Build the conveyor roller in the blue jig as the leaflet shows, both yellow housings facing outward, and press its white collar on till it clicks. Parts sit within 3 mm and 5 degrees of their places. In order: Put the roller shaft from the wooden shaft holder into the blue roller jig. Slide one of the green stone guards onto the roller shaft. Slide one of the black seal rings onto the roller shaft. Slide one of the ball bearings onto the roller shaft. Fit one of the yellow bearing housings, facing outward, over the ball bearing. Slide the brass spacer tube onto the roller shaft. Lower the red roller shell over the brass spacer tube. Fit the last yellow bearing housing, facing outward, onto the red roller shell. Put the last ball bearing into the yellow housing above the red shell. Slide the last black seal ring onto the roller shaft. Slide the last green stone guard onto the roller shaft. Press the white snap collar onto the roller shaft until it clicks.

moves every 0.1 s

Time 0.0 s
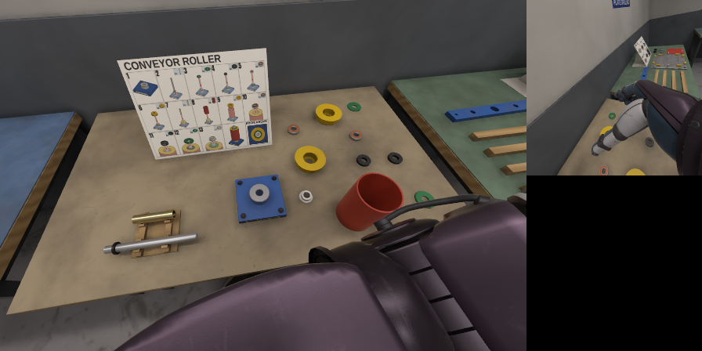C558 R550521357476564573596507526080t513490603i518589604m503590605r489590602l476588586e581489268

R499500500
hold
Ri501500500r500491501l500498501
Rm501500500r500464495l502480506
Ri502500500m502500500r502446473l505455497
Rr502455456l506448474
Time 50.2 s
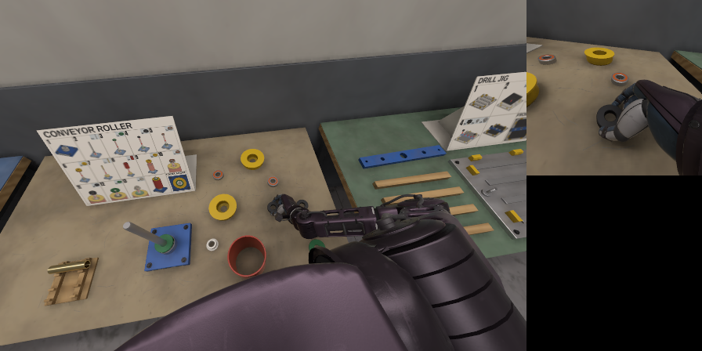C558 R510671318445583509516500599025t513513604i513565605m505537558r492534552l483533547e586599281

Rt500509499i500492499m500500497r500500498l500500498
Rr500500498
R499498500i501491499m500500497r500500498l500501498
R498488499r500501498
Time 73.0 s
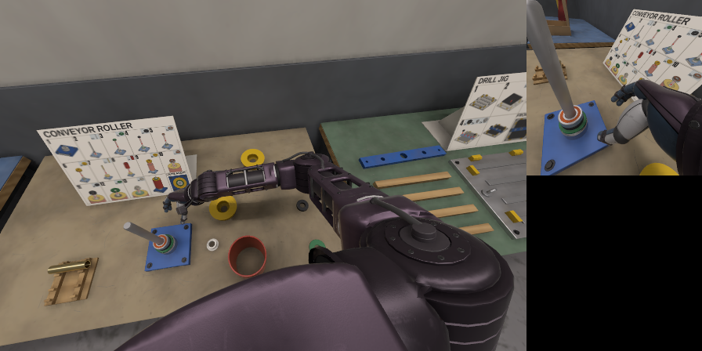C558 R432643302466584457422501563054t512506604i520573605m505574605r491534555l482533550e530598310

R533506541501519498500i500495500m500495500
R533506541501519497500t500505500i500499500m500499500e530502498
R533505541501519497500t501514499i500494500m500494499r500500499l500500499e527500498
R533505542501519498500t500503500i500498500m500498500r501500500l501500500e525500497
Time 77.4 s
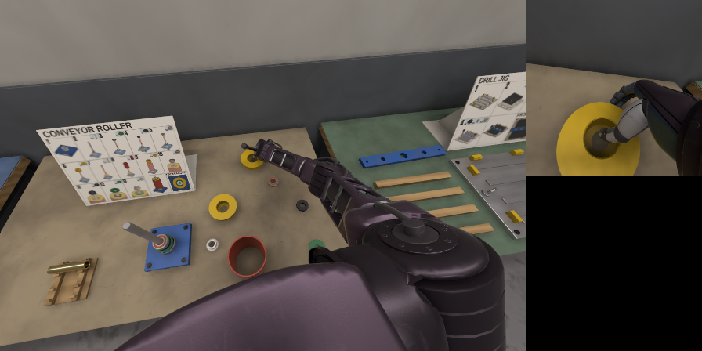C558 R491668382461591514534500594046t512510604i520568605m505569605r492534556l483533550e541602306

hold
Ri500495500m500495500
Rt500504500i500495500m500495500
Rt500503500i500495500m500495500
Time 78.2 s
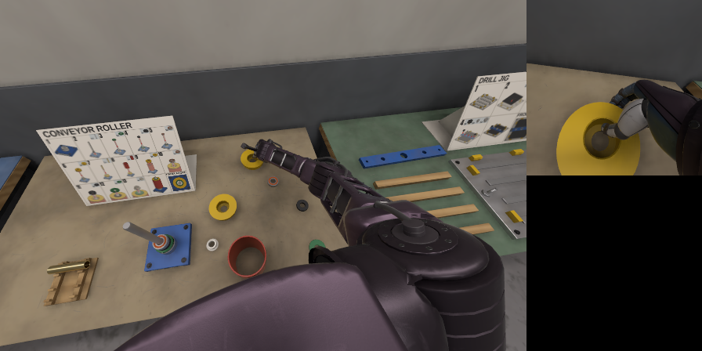C558 R491668382461591514534500594025t512520604i520557605m505557605r492534556l483533550e541602306

Rt500504500i500501500m500495500
Rt500501500m500495500
Ri500498500m501500500
Rt501513496i499491498m500494497r500500498l500500499
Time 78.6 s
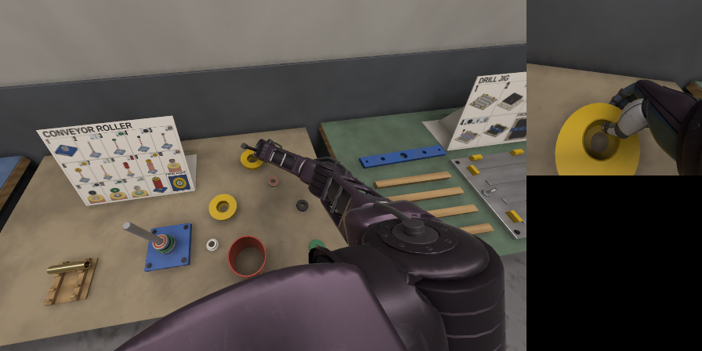C558 R491668382461591514534500594022t512521604i520556606m506554606r492534556l483533550e541602306

Rt503527490i498484495m499488494l500500498
Rt504535484i498481493m499483491r500500497
Ri498483494l500500498
Ri498483494r500500498l501500498
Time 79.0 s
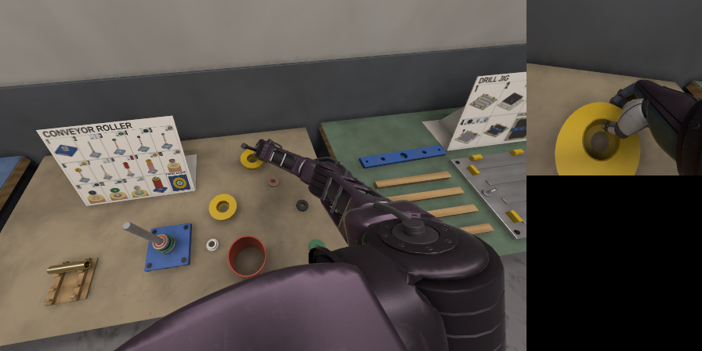C558 R491668382461591514534500594017t513523604i520553605m508553604r492533553l482533548e541602306

Ri497484494r500500498
Rr500500498l501500498
hold
Rt504534484r500500498l500500498
R499495499e503496503
R499488499
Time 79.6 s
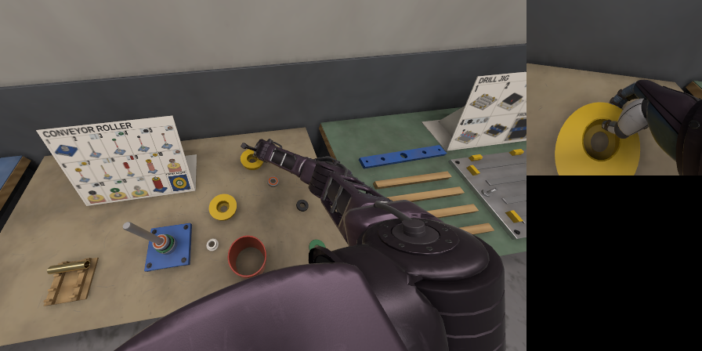C558 R491668382462591513534500594017t513523604i520552605m508553604r492533550l483533545e542601307

R500483500m496483492r500501498l500501498
R500481499
R500484499
hold
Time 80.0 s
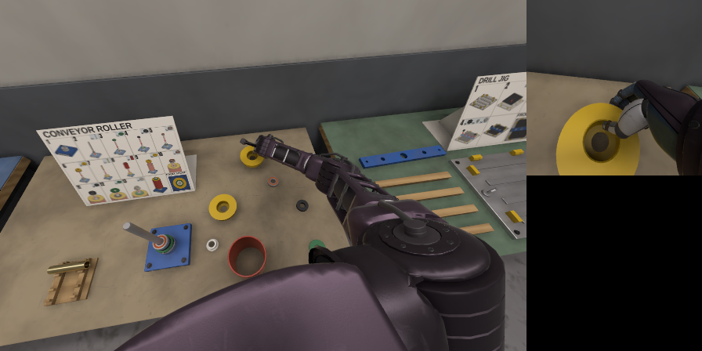C558 R491661382462591514534500594017t512523604i520552605m504552604r492534548l482534543e546600308

R499497499i498485494m500484492r499501499l500501500
hold
hold
hold
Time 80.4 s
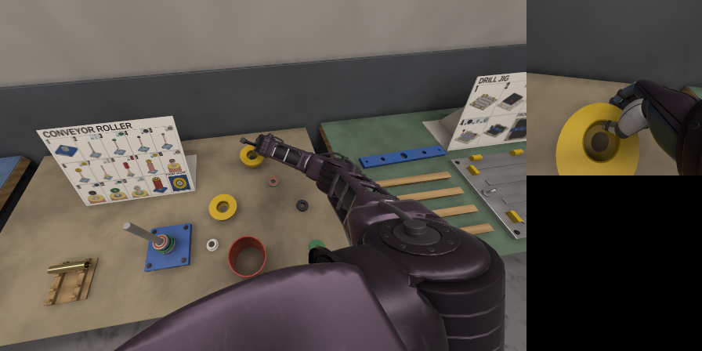C558 R491661382462591514534500594016t512523604i521552605m504552604r491535547l482535543e546600308

R499498499e497508494
Re494513489
Rt506535483r500501499e493514488
Re492513488
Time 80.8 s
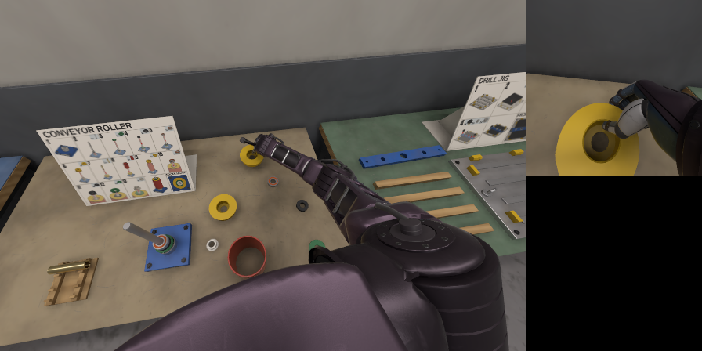C558 R491661382461591514534500594016t512523604i521552605m504552604r491535547l482535543e544604304

Re491513489
hold
R500499499
hold
hold
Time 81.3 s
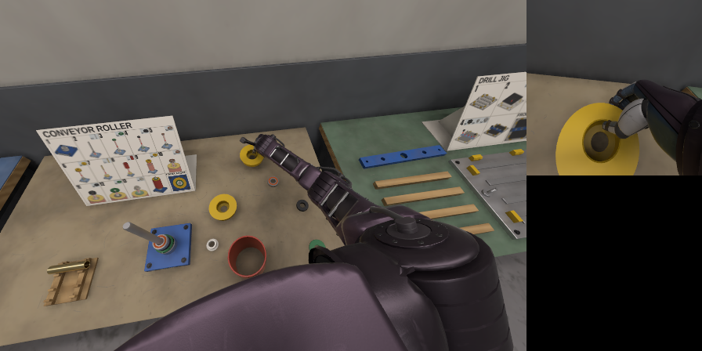C558 R491661382462591514534500594016t512523604i521552605m504552604r491536547l482535543e542607301

R511495496500502500500
R524491493499504500500
R538488489499506501500
R545486487499507501500
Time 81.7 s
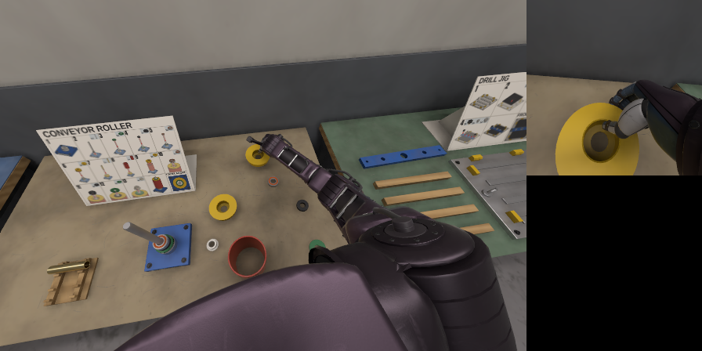C558 R500658380462591515538501592016t512523604i521552605m504552604r491536547l482535543e550608299

R550484487499507500500
R551483487499507500500
R551483487499508501500
R551483487499508501500
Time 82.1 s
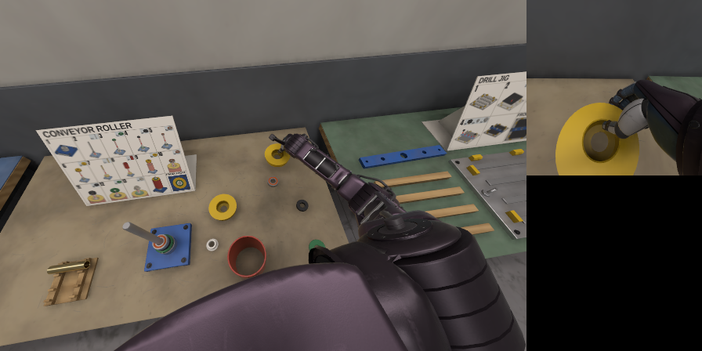C558 R522651375463591518548502588016t512523604i521552605m504552604r491536547l482535543e568606292

R551483487499508500500
R551483487499508500500
R551484487499508501500e538477485
R551484487499508501500e537473485
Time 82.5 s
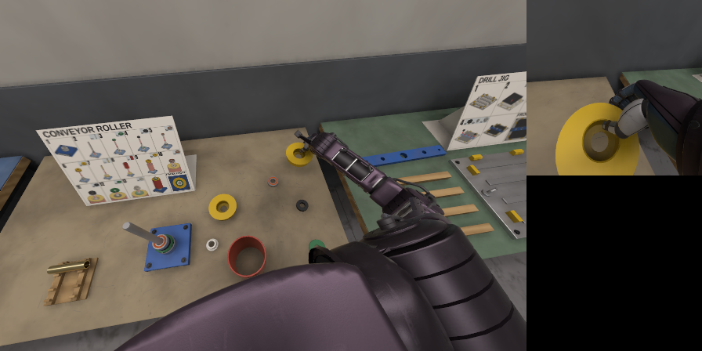C558 R543645370465591522558503581016t512523604i521552605m504552604r491536547l482535543e584598285

R551483487499508500500e535471484
R550483487499508500500e532468485
R551484487499508500500t506535483i496485494m500485493e530464485
R551484487499508500500e528461486
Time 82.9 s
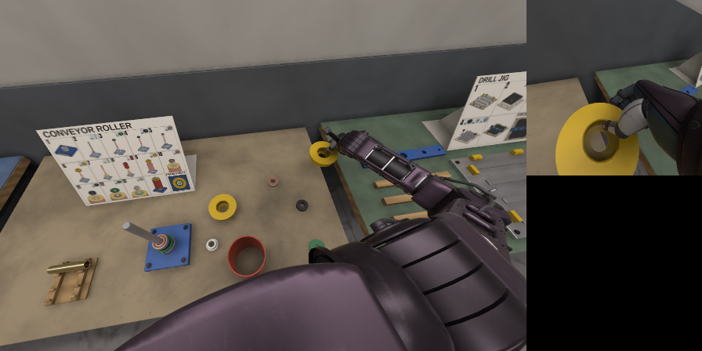C558 R565638364467591525567504574016t512523604i521552605m504552604r491536547l482535543e598585278

R551484487499508500500e525458487
R550483488499508500500
R549483488499508500500
R549484488499508500500
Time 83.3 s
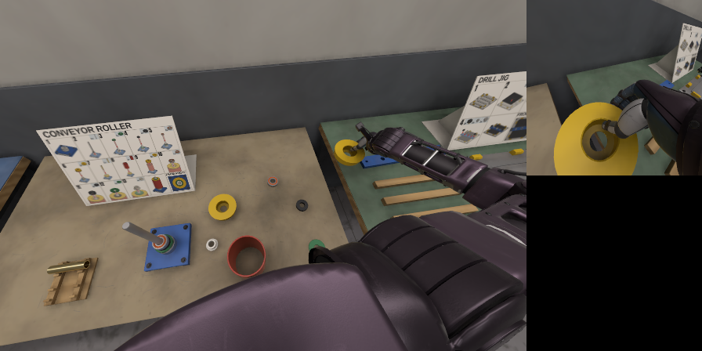C558 R584632360469591527574505567016t513523604i519552605m504552604r491536547l482535543e607569272

R551483487499508500500
R552483487499508500500
R551484487499508500500e501511477
R546485488499508500500e499512483
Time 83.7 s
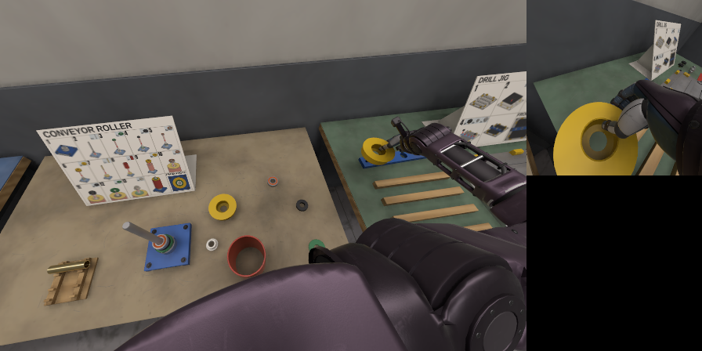C558 R608625355472591530582507557016t513523604i519552605m504552604r491536547l482535543e608571261

R537488490499507500500e498511488
R525492494500504500500e498509494
R513495497500502500500
hold
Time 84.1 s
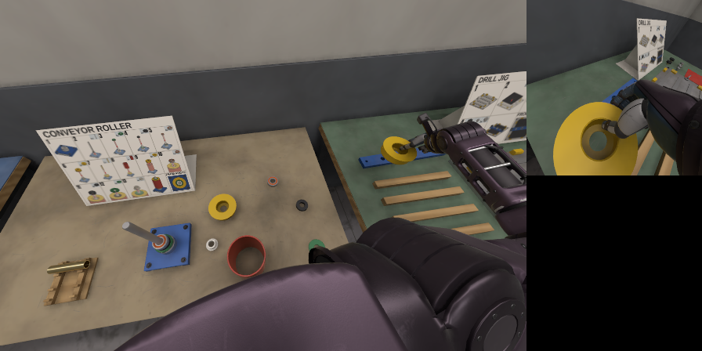C558 R620621352473591531585507551016t513523604i519552605m504552604r491536547l482535543e608574258

Rt504535483
hold
hold
hold
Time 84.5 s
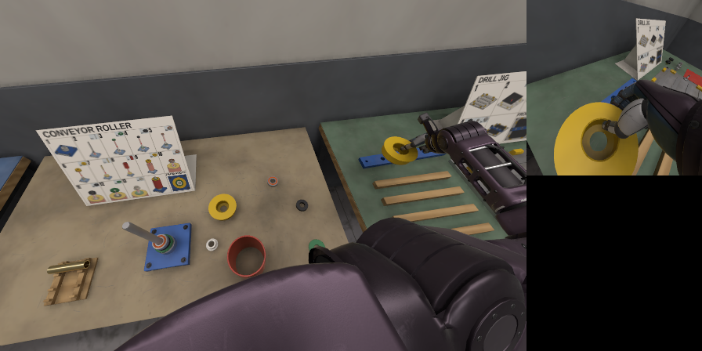C558 R621621352474591531586507551016t513523604i519552605m504552604r491536547l482535543e608574258

R498499500
hold
hold
Rt503535483m501486494
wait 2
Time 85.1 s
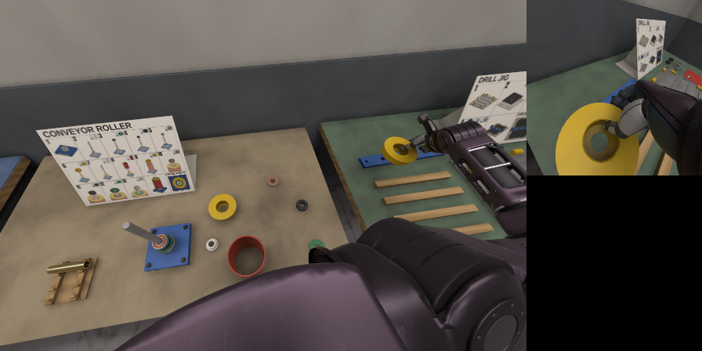C558 R620621352474591531586507551017t511523604i519552605m506553605r491536547l482535543e608574258

B500501500
B499506500
B498513500
R497498499 B496520500
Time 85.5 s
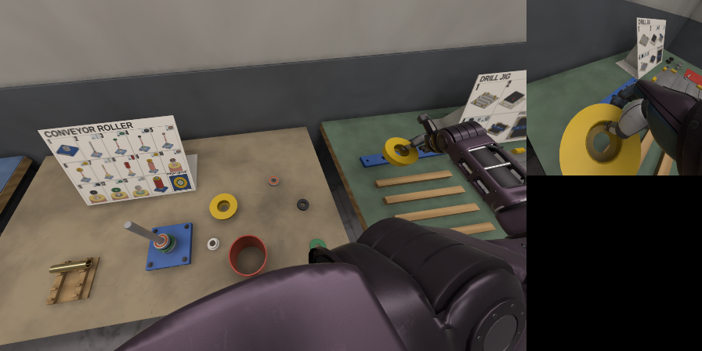C558 R620622351473591531586507551016t510523604i519552605m506553605r491536547l482535543e607574257

B495527500
Rt507535483i498485494m498484492 B494533500
B493538500
B491544499
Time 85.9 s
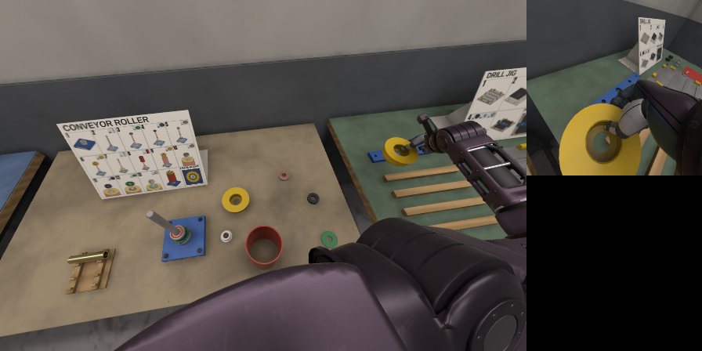C558 R620621352474591531586507551016t510523604i519552605m506553605r491536547l482535543e605574256

B491549499
B490554500
B489559500
B489563500
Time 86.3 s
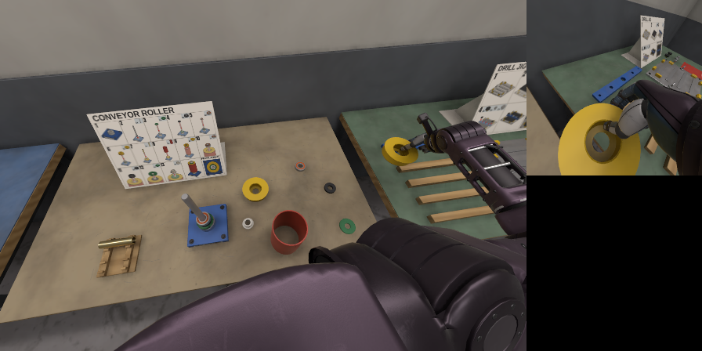C558 R620622352474591531586507551016t511523604i519552605m505553605r491536547l482535543e607574257

Rt508535482 B489565499
B488568499
B487569500
B487570500
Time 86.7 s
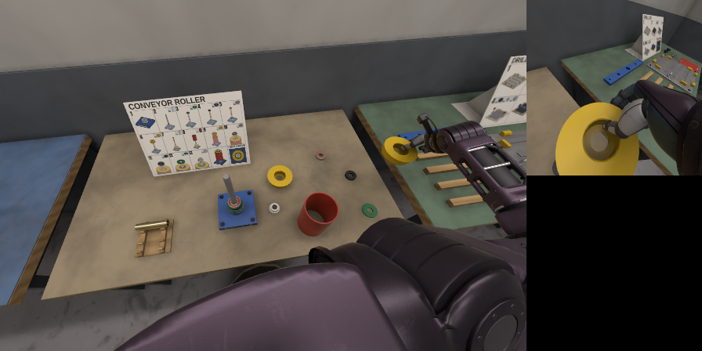C558 R620621352474591531586507551016t513523604i519552605m505553605r491536547l482535543e608574258

B487572500
B487572499
B487571499
B487569500
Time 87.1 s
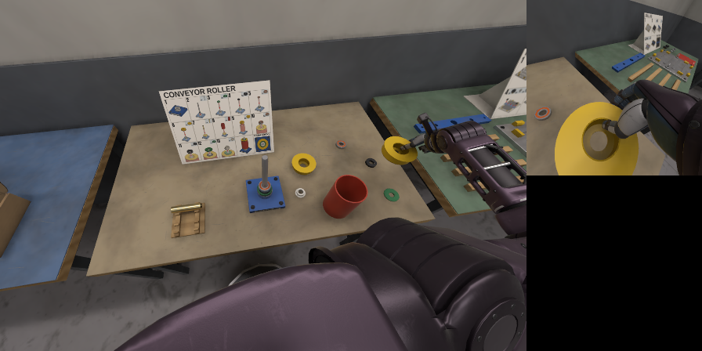C558 R621621352474591531586507551016t513523604i519553605m505553605r491536547l482535543e608574258

B487568500
B488565499
B489562499
Rt505534483 B489557500
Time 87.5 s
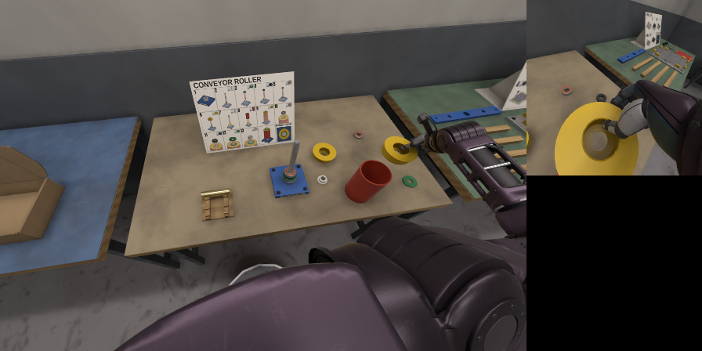C558 R621621352474591531586507551016t513523604i519553605m505553605r491536547l482535543e608574258

B490553500
B491548500
B492544500
B493538500
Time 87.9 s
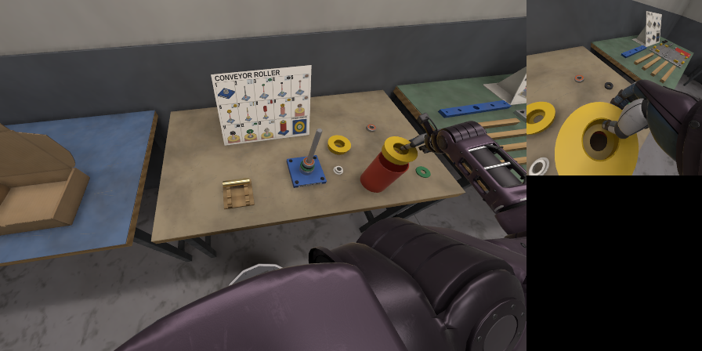C558 R621621352474591531586507551017t513523604i519553605m505552605r491536547l482535543e608574258

B495531500
B496525500
B497519500
B498512499
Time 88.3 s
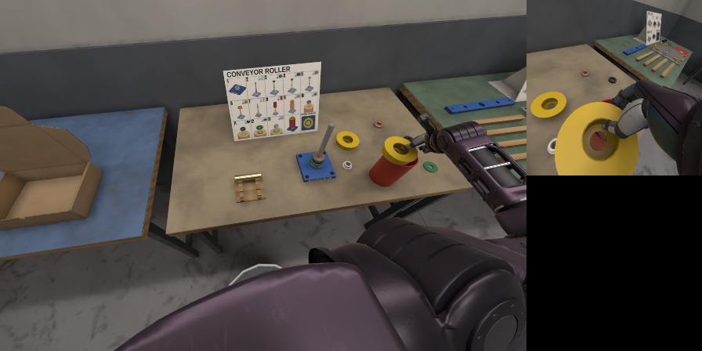C558 R621621352474591531586507551017t513523604i519553605m505552605r491536547l482535543e608574258

hold
hold
Rt504534483
hold
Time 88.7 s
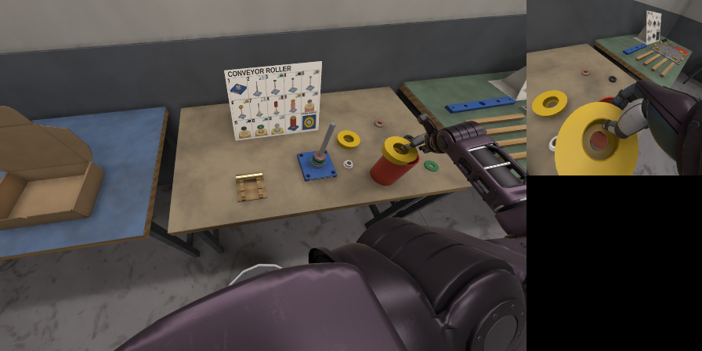C558 R621622352474591531586507551017t513523604i519553605m505553605r491536547l482535543e608574258

hold
R505499498
R515501498
R524503499
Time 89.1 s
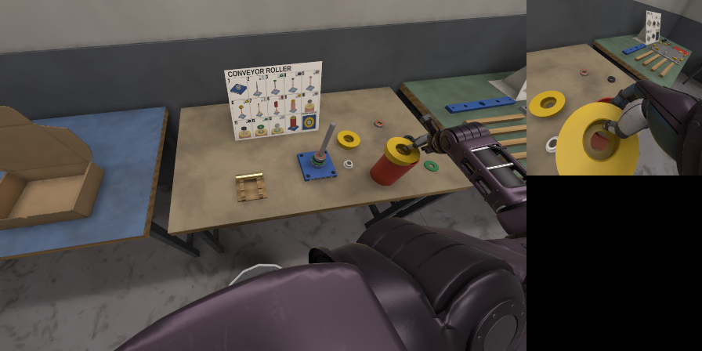C558 R624622351474591531586507551016t512523604i519553605m505553605r491536547l482535543e608574258

R525504499
R518507498
R509510499
R502507499
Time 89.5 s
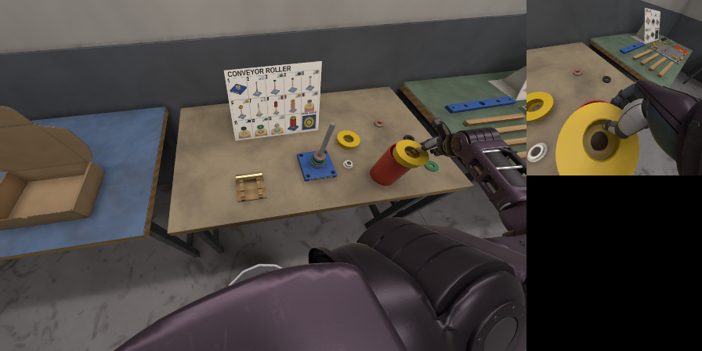C558 R632625351473591531585508551016t512523604i519553605m505553605r491536547l482535543e608574259

hold
hold
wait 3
Rt504534483i499485494
hold
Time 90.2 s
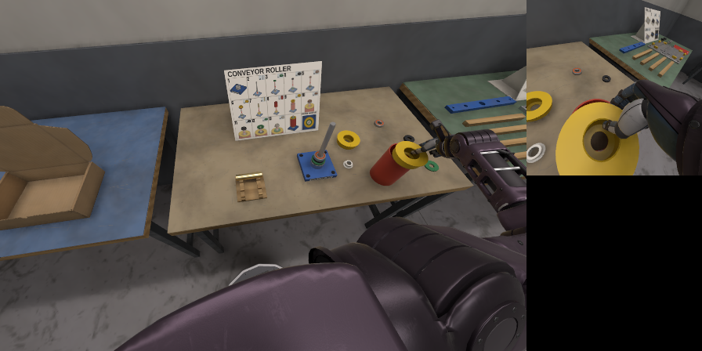C558 R632626351474591531586507551016t512523604i519553605m505553605r491536547l482535543e607574259

hold
R499501501498500498500
R499503502497500496500
R499506502497500497500
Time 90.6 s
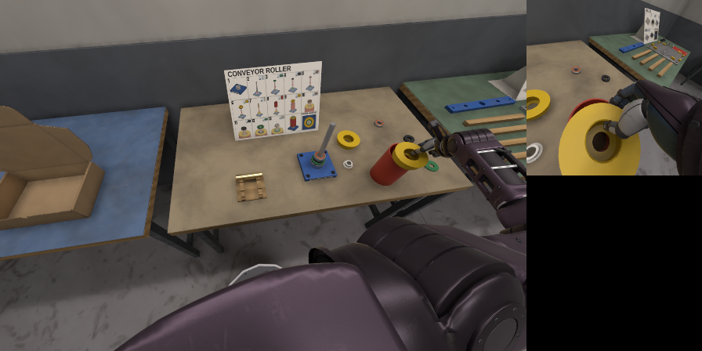C558 R632627351476593529586506551016t511524604i521552605m505553605r491536547l482535543e607574261

R499508500
R499507500
R499506499t507534483i497486495m499483492
R498503499500500499500e501497503
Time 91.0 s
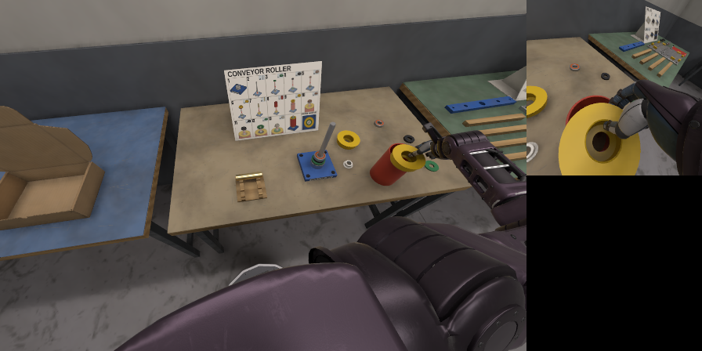C558 R632631352477593528586506551016t511524604i521552605m506553605r491536547l482535543e607574262

Re501497502
hold
R499499500
R499500500t504527489i497489496m498487494
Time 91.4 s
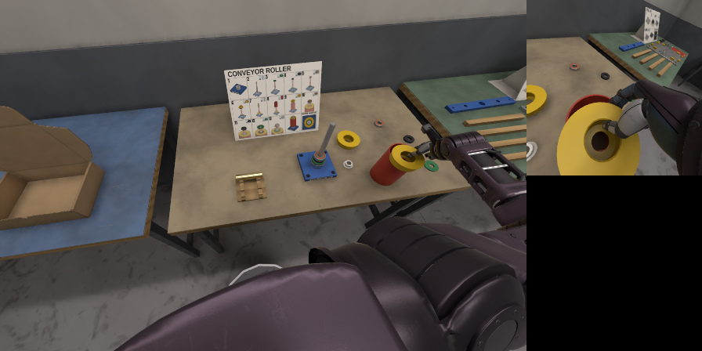C558 R632631351478593528586505551016t513523604i521552605m507553605r491536547l482535543e607574262

Rt501510498i499496499m499495499
Rt500499500i500501500m500501500
Rt500497500i501503500m500503500
Rt500496500i500505500m501505500
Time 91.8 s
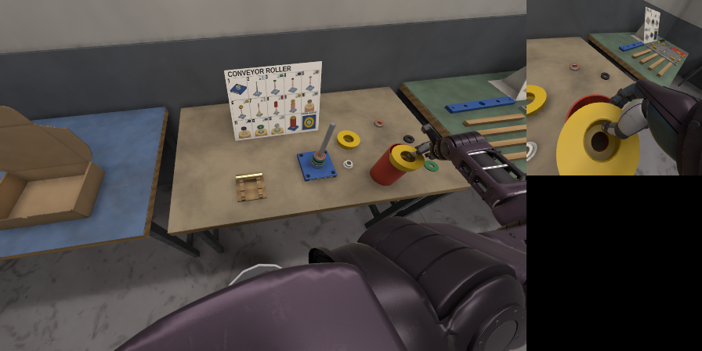C558 R632631352478593528586505551022t512521604i521555605m507555605r491536547l482535543e607574262

Rt500485500i501517500m500517500r500500503l500499501
Rt500485500i499516500m499516500r500499503l500498505
Rt500490500i499511500m498511500r500498506l500499504
Rr500500504
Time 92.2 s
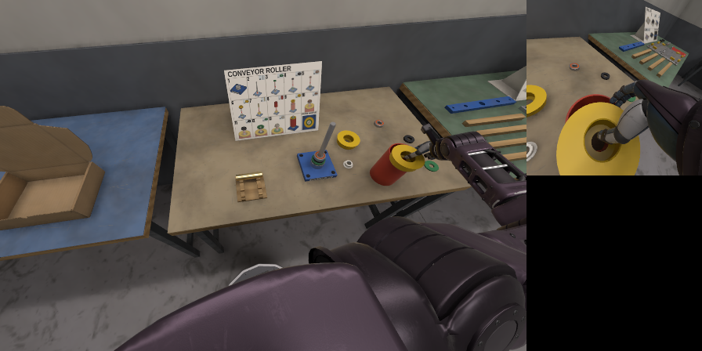C558 R632631352478593528586505551050t512507604i521570605m506570605r491535550l482533547e607574262

Rr500500503l500500501
R499497500t500501500r500500502l500500501
R499487499r500500502l500500501
R500477497l501500501
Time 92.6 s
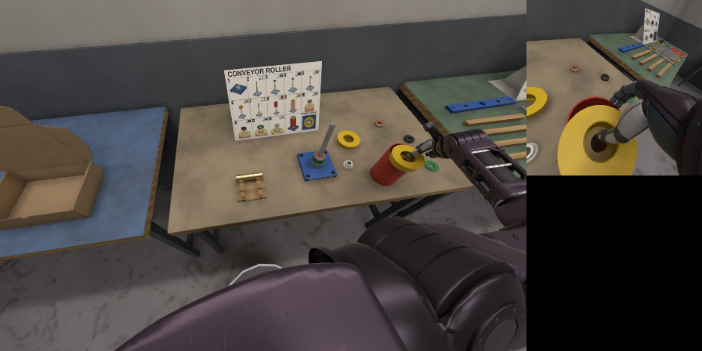C558 R632628351478593528586505551050t512508604i520570605m506571605r491534554l481534548e608573262

R506471488502499499500r500500501l501500501
R510469481505498497500e499511474
R503478483509496493500r500499501l500500501e495520471
R492488492513494490500e493521474
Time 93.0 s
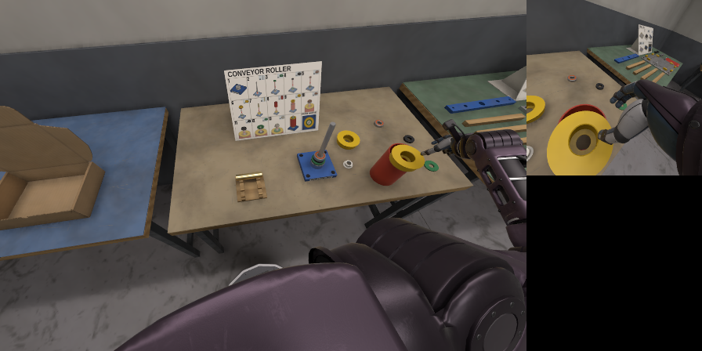C558 R635617346483592536584494554050t512508604i520570605m506571605r492534555l482533549e607577252

R485493498515494488500
R483494498515494488500
R483496496514494488500
R483498494514495487500
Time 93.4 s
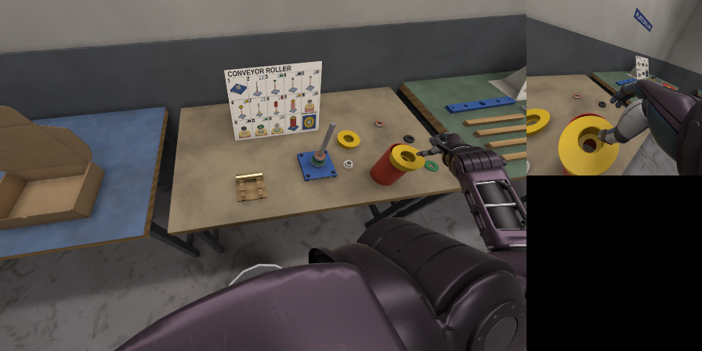C558 R629615345495584553575468557050t512508604i520570605m506571605r492534556l482533550e602586242

R483499491514497486500
R482500490513498485500
R482501488512499484500
R482502487512500484500
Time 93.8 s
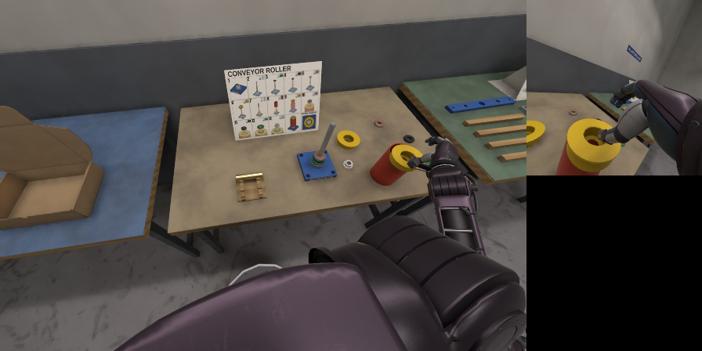C558 R623614341511572568564442551050t512508604i520570605m506571605r492534556l482533550e590602234

R482503486512500484500
R482503486512500484500
R482503486512501484500
R483504487512501484500
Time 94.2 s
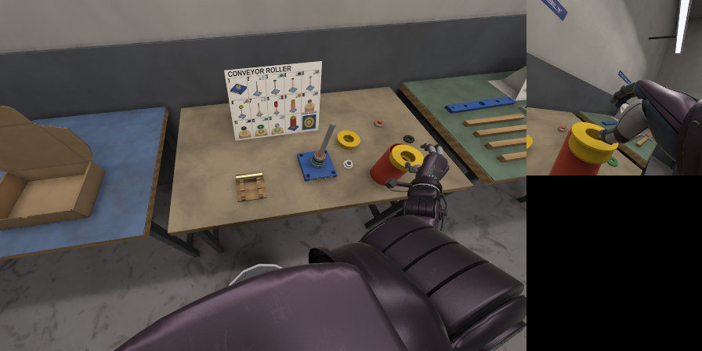C558 R616615335527555579548421538050t512508604i520570605m506571605r492534556l482533550e570616230

R485507489511501484500
R487510490511503484500
R490514492511504484500
R492518495510505484500
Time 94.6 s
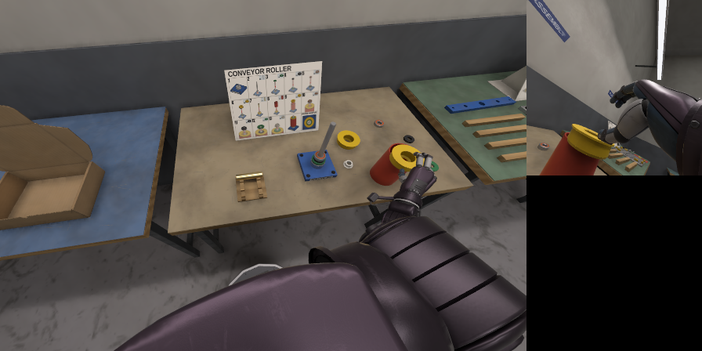C558 R612619331542534584529407523050t512508604i520570605m506571605r492534556l482533550e548625236

R494522497510506485500e468507533
R496524498511507485500e483504530
R498524499511508485500e496502528
R499522499510508486500e505500526
